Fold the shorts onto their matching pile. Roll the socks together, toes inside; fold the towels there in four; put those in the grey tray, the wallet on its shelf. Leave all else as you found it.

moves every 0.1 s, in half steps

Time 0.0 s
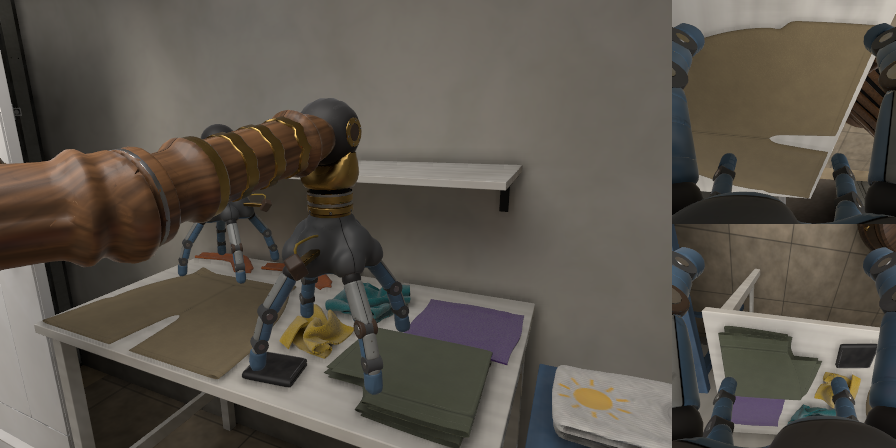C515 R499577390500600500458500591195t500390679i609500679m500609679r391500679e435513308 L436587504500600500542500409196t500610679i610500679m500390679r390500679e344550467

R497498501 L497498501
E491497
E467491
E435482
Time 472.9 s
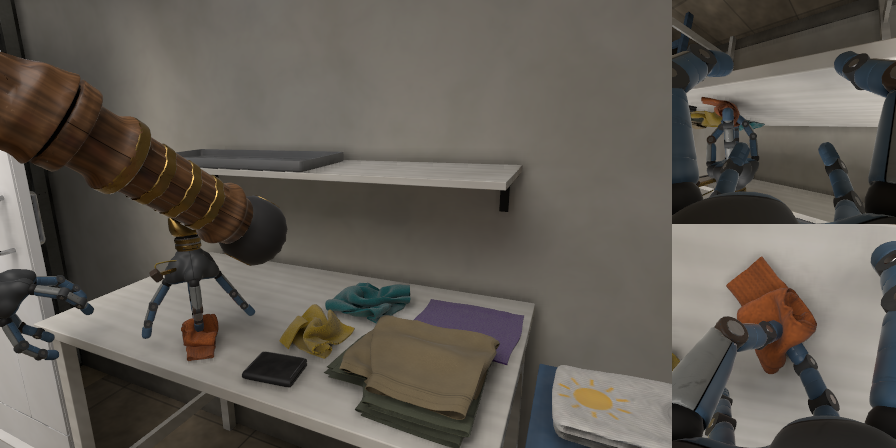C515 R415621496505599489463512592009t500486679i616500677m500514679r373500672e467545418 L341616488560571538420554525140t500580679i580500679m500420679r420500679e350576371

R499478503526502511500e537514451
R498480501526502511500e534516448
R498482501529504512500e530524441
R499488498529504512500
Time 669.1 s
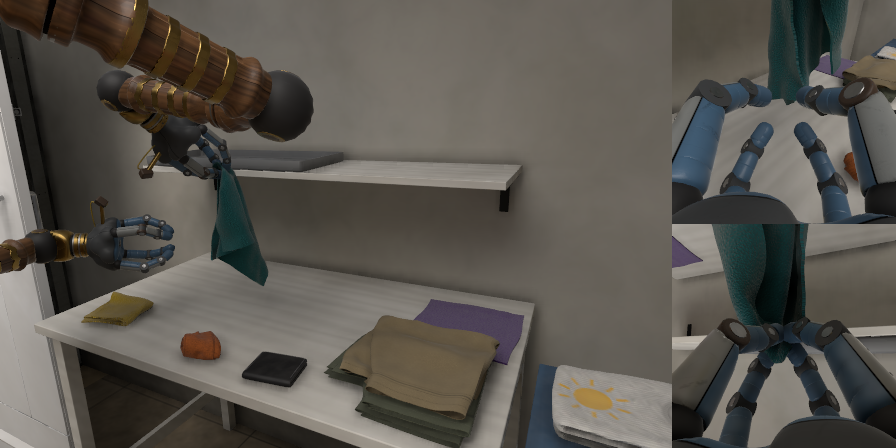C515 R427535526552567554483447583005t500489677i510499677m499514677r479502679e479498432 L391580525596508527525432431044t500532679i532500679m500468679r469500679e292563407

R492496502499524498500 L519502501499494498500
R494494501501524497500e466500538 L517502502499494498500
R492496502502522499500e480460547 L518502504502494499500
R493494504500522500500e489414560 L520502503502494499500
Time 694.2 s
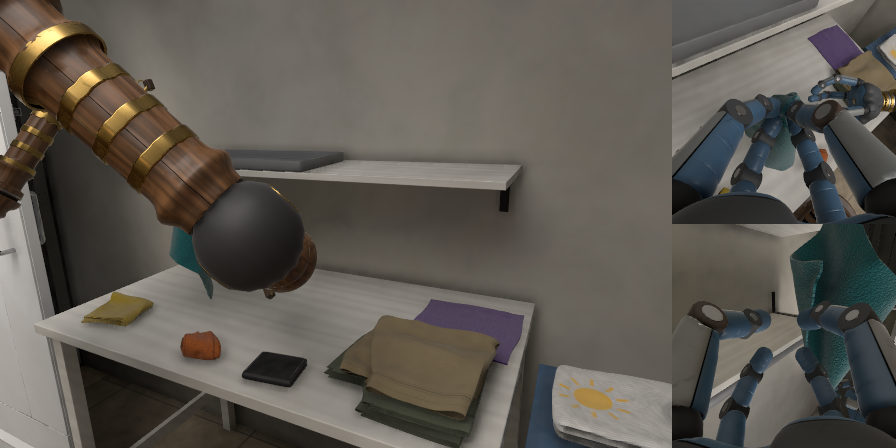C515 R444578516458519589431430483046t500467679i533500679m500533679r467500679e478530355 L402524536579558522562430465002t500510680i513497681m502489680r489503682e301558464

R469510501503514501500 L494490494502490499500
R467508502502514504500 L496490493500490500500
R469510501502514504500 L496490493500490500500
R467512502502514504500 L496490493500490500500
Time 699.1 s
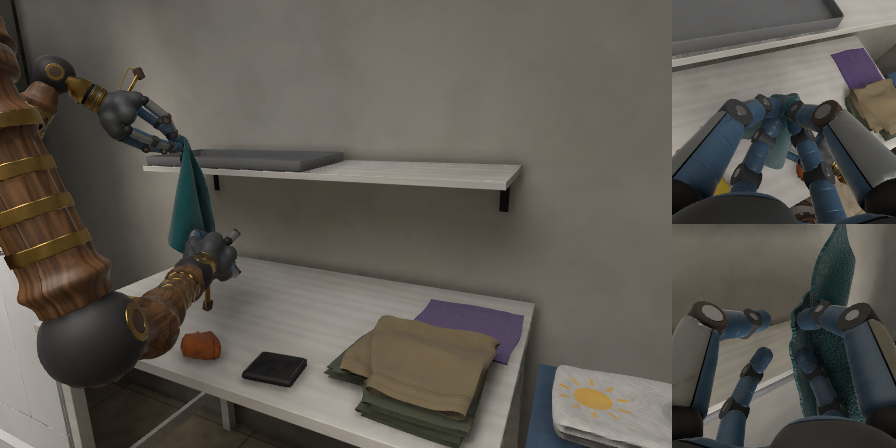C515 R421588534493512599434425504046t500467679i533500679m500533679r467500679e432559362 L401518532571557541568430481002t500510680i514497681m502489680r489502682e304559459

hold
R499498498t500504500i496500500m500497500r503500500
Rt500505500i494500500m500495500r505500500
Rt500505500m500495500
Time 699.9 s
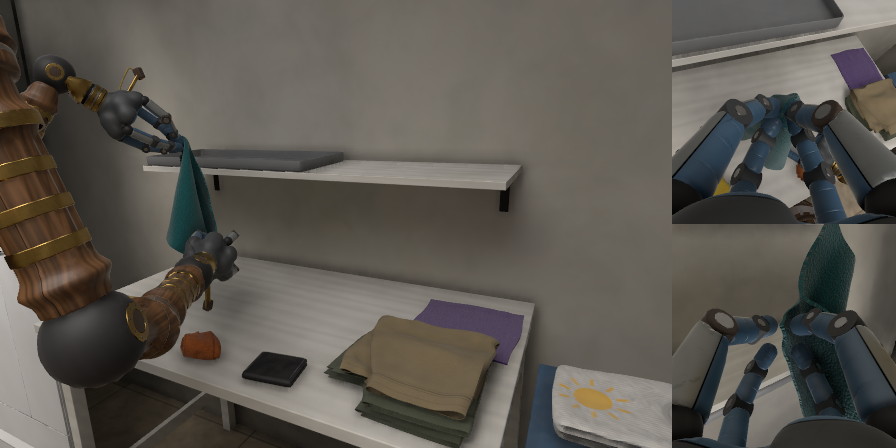C515 R421588534493512599434425504027t500477679i523500679m500524679r475500679e432559362 L401518532571557541568430481002t500510680i514497681m502489680r489502682e304559459

Rt500505500i494500500m500495500r505500500
Rt500505500i494500500m500494500r505500500
Rt500505500i493500499m500494500r506500500
Rt500505500i493500499m500494500r506500500
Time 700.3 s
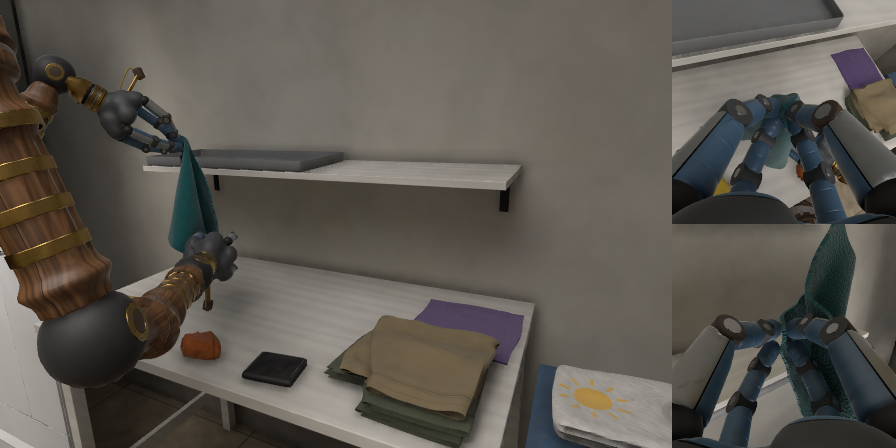C515 R421588534493512599434425504015t500484679i516500679m500518679r481500679e432559362 L401518532571557541568430481002t500510680i514497681m502489680r489502682e304559459

Rt500505500i493500500m500494500r506500500
Rt500506499i494500499m500494499r506500499
Rt500506499i492499499m500493499r506500499
Rt500507499i490499500m500493499r507500499
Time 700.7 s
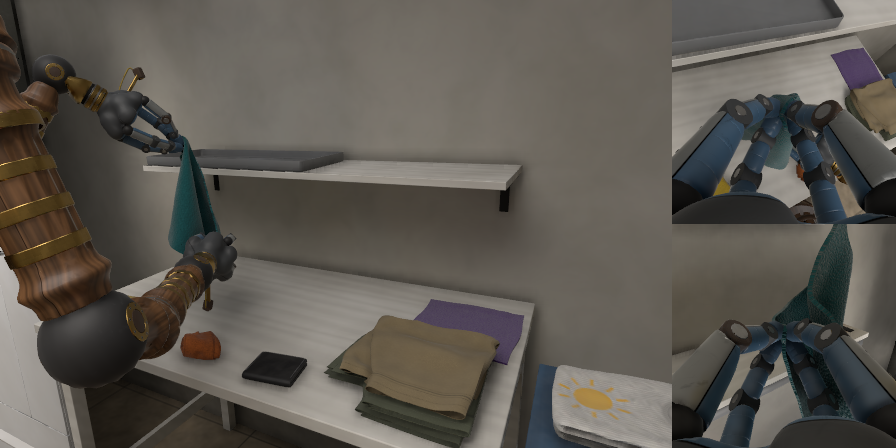C515 R421588534493512599434425504007t500487680i513502681m501514680r486499680e432559362 L401518532571557541568430481002t500510680i514497681m502489680r489502682e304559459

Rt500501499i493498500m499492499r507501499
Ri497498496m499490500r508501498
Ri497498495m499489499r511501500
Rm499495497r511502499
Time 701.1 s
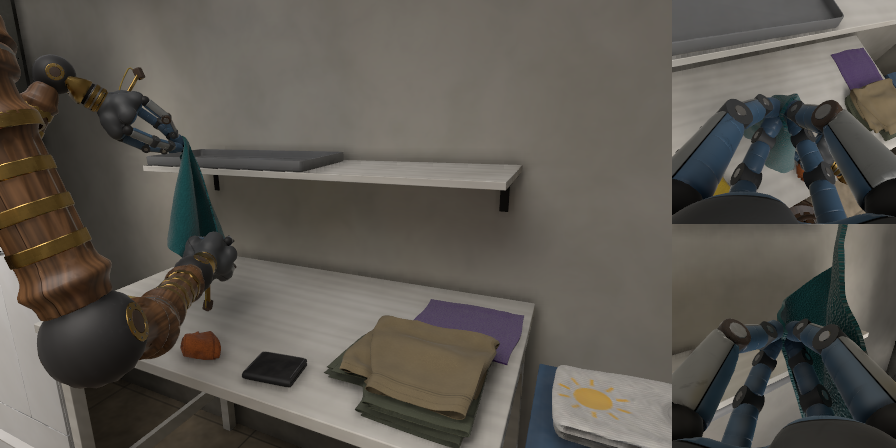C515 R421588534493512599434425504007t500486680i513501681m502513685r487498684e432559362 L401518532571557541568430481002t500510680i514497681m502489680r489502682e304559459

Rt500504498i491499496m499490495r512502496
Rt500510495i481499491m498480489r516502488
Rt500515491i473499485m497471484r524502482
Rt500518490i470499482m498468481r528503479
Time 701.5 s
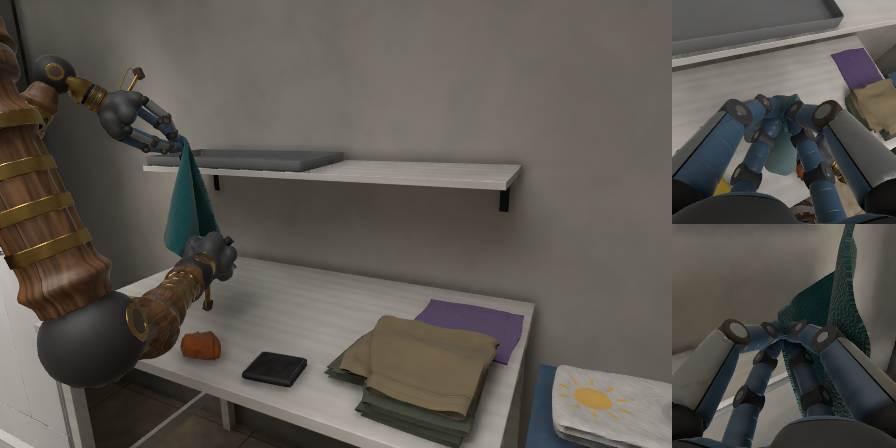C515 R421588534493512599434425504004t500487680i511501681m502511683r489497682e432559362 L401518532571557541568430481002t500510680i514497681m502489680r489502682e304559459

Rt500517490m498469481
Rr528503481
hold
hold
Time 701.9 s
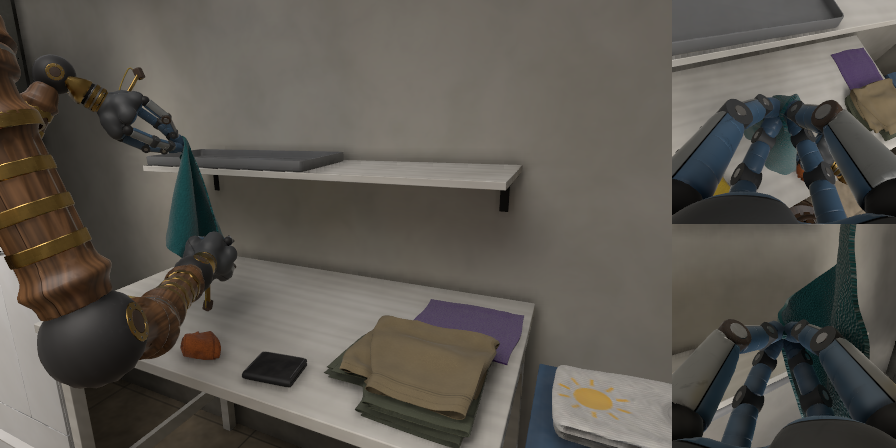C515 R421588534493512599434425504004t500487680i511501681m501510683r489497682e432559362 L401518532571557541568430481002t500510680i514497681m502489680r489502682e304559459

hold
hold
hold
hold
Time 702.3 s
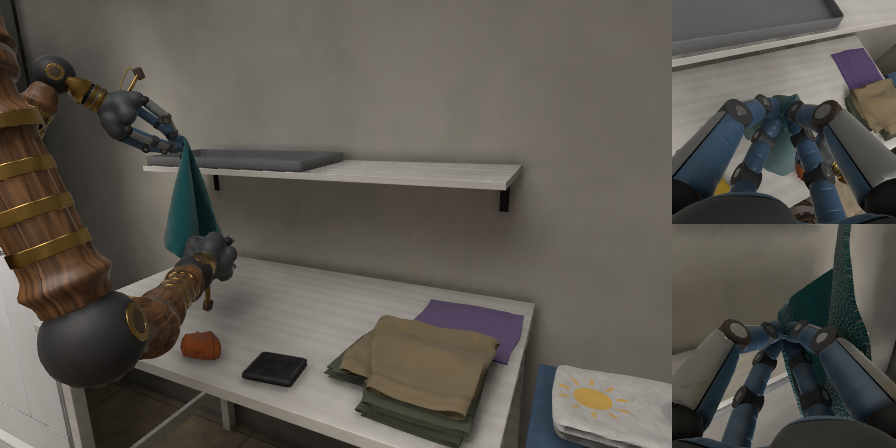C515 R421588534493512599434425504004t500487680i511501681m501510683r489497682e432559362 L401518532571557541568430481002t500510680i514497681m502489680r489502682e304559459

hold
hold
hold
hold
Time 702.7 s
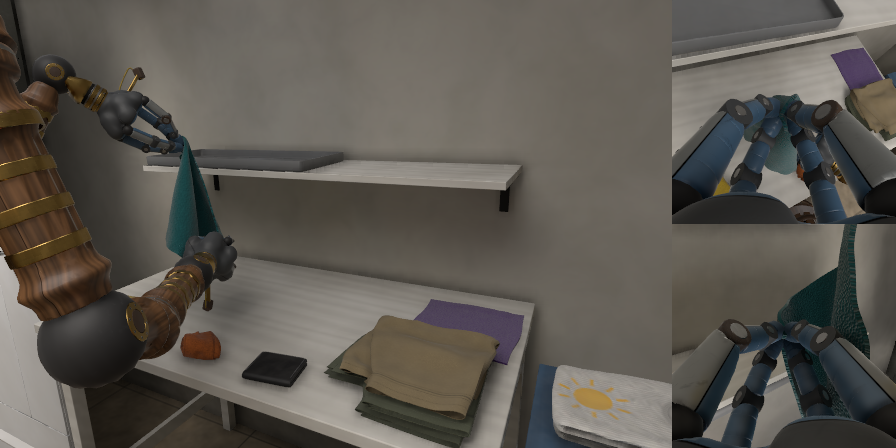C515 R421588534493512599434425504004t500487680i511501681m501510683r489497682e432559362 L401518532571557541568430481002t500510680i514497681m502489680r489502682e304559459

hold
hold
hold
hold
hold
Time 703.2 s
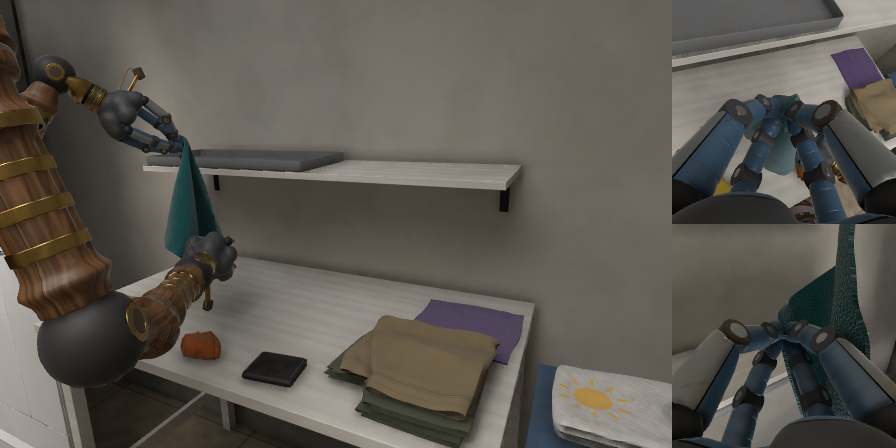C515 R421588534493512599434425504004t500487680i511501681m501510683r489497682e432559362 L401518532571557541568430481002t500510680i514497681m502489680r489502682e304559459

R503496494498498496500 L496500497501502502500
R508494489494496492500 L492502498502504504500
R514490484490494490500 L489502497504508507500
R519486481489492488500 L487504498505510509500
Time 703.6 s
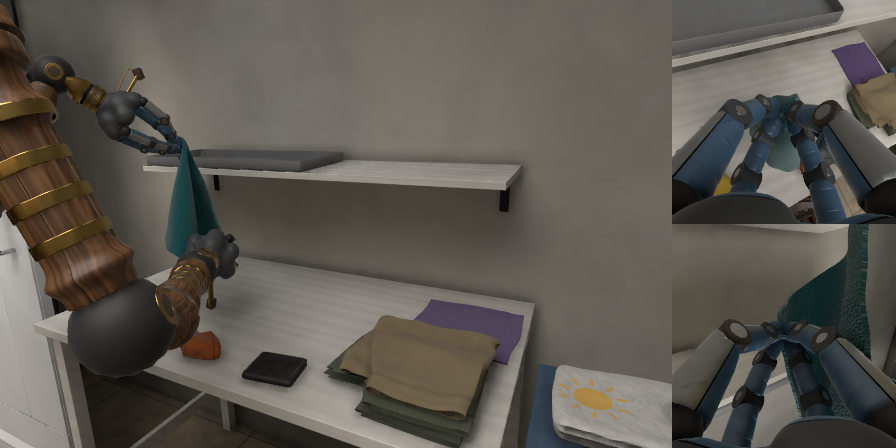C515 R423587532491517598430429506004t500487680i511501681m501510683r489497682e444555362 L399518532570559540570432477002t500510680i514497681m502489680r489502682e304559460

R521484480491490487500 L486504499506510511500
R518484479490490485500e609434517 L485506497507512510500
R517484480488492486500e607426522 L485506497507512510500
R516482483488492486500e596424528 L485506497505510509500
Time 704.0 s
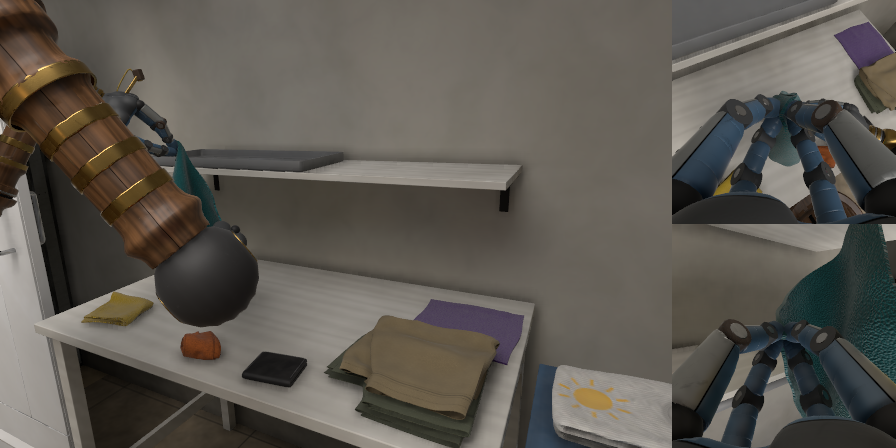C515 R428584528487526596423437507004t500487680i511501681m501510683r489497682e468540364 L397520532569562537572439468002t500510680i513497681m502489680r489502682e303559461

R516482483488490486500e587422528 L485506497505510509500
R516484483488490486500e582418531 L486506499506510511500
R517484482488492486500e575416535 L486506499506510511500
R516484483490492485500e567414537 L487508498506512511500
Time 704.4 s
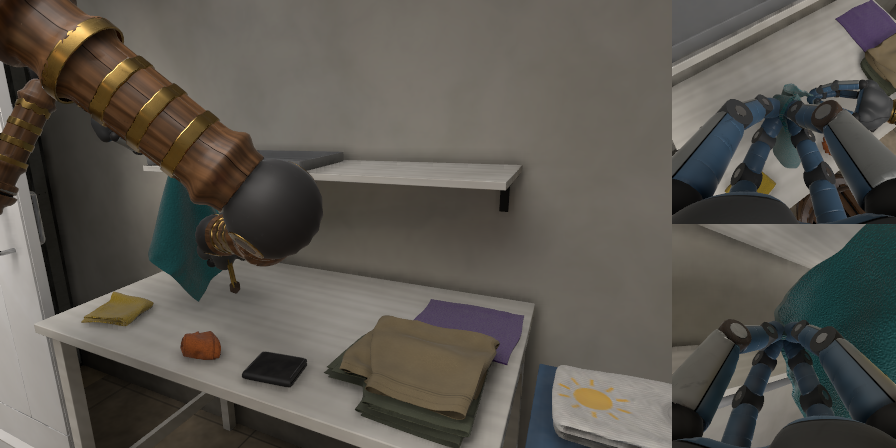C515 R431582524485534593417445507004t500487680i511501681m501510683r489497682e485523370 L394522532567565535574445461002t500510680i513497681m502488680r489502682e302558462

R514482484490490485500e561414538 L486508496506512511500
R512482484488490486500 L486506496505510509500
R514482484488492486500 L487506498505510509500
R512482484488492486500 L488506499506512511500
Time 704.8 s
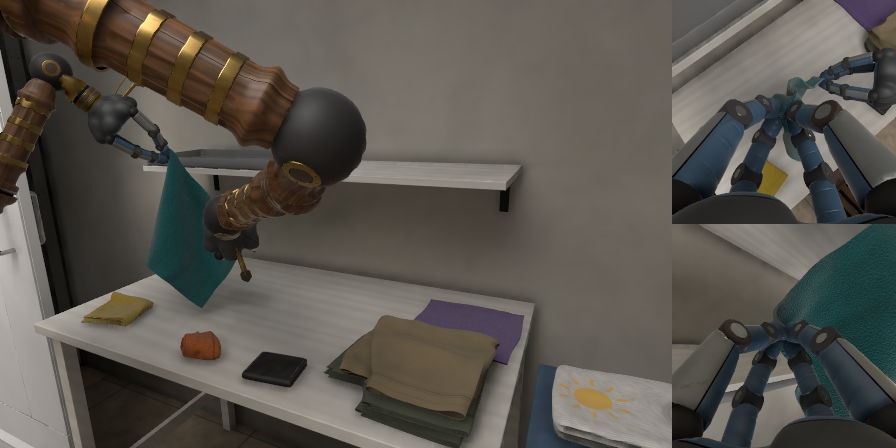C515 R436578520483545588410456505004t500487680i511501681m501510683r489496682e497505377 L392524531565569532574453451002t500510680i513497681m501488680r488502682e302558463

R510482485488492486500 L487508498506512511500
R510482485488490486500 L487510498507510510500e490496507
R510482485488490486500 L489510497507510510500
R510482485488492486500 L489508497505510509500
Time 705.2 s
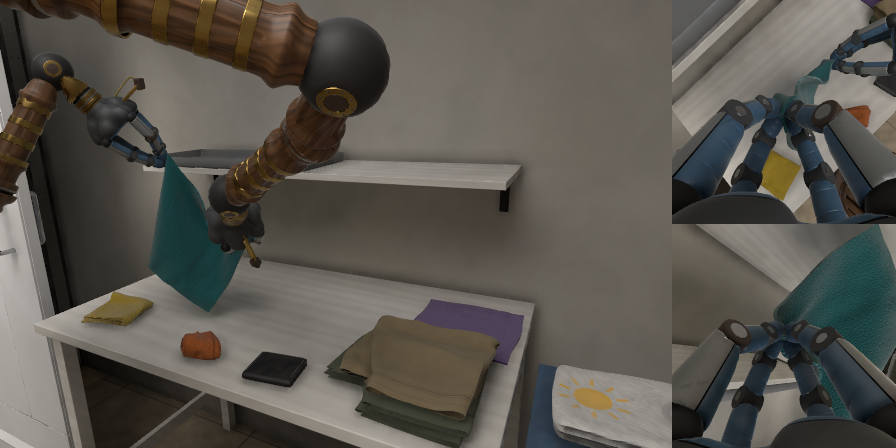C515 R439575517482554582406466502004t500487680i511501681m501510683r489496681e504486385 L390527531562573530573462443002t500510680i513497681m501488680r488502682e300557465

R509480486488492486500 L491508496505512509500
R507480487488492486500 L491510496506512511500
R507480487488492486500 L491510496506510511500
R505480488488490486500 L492510498506510511500
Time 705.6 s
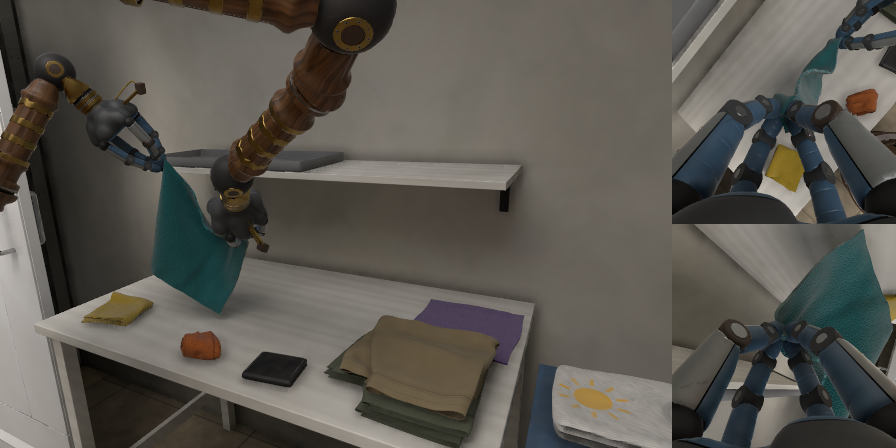C515 R441571514484562576403476499004t500487680i511501681m500510683r489496681e507467394 L389529530559576528570470435002t500510680i513497681m501488680r489503682e300557466

R506480490487490484500 L494510497505510509500
R505480488485492485500 L494510497506510508500
R505480488486492487500 L491510496507512510500
R506478490488492486500 L491510496506512511500
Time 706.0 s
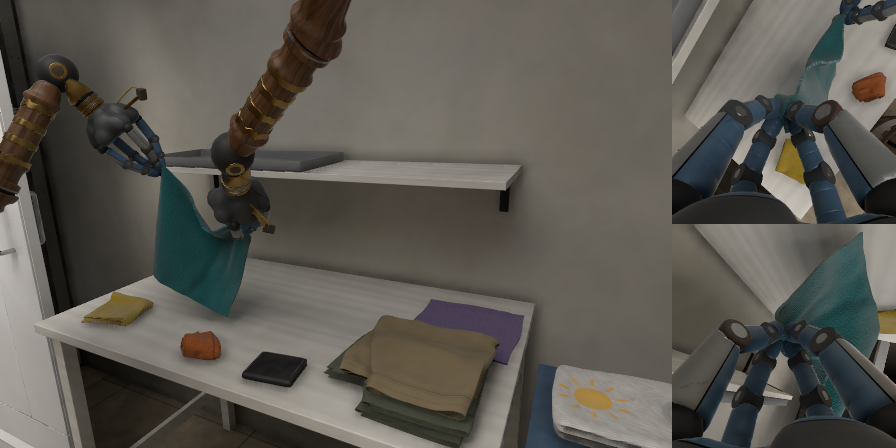C515 R443568511486570570401485495004t500487680i511501681m500510683r489496681e504448405 L388532530556578527567477429002t500510680i513497681m501488680r489503682e300557466

R505478488488492486500 L493510495506510511500
R503478489488492486500 L495512496507510510500
R503480489487492484500 L494512497506510508500
R503478489487490484500e467432540 L494512497505510509500
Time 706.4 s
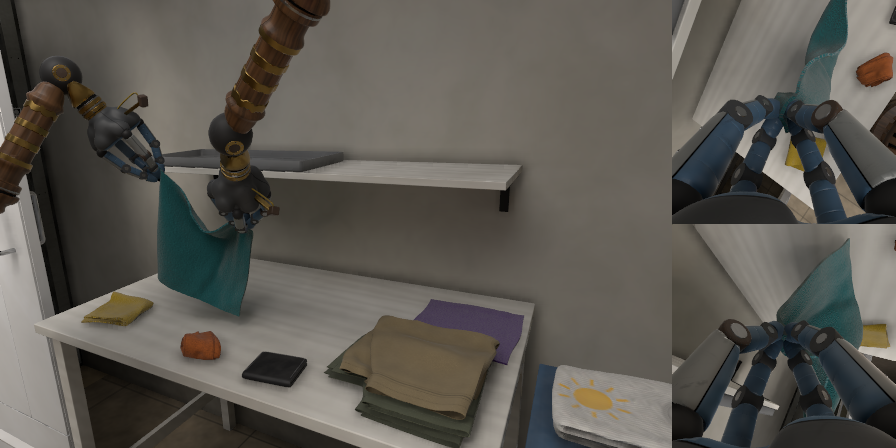C515 R445564509489577563401495490004t500487680i510501681m500510683r490496681e498430415 L387535529552581527562486423002t500510680i513497681m501488680r489503682e300557466

R503478489488490486500e470442529 L494514497506510511500
R503478489488492486500e469442530 L494514497506512511500
R503476489488492486500e463442533 L495512496506512511500
R502476492488492486500e460444535 L494512497507510510500
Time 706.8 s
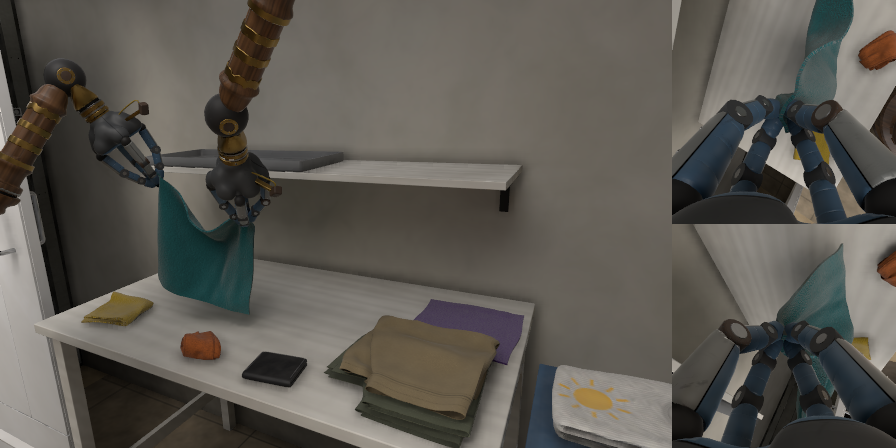C515 R447559506495584555402506482004t500487680i510501681m500511683r490496681e492418419 L386538528547584526555495417002t500510680i513497680m501488680r489503682e300557466

R501476493488492486500e461448532 L494514497506510508500
R502476490487492484500e460450531 L494516494505512509500
R502476490487492484500e455450531 L494516494506510511500
R500476491488492486500e454452529 L495514496507510510500
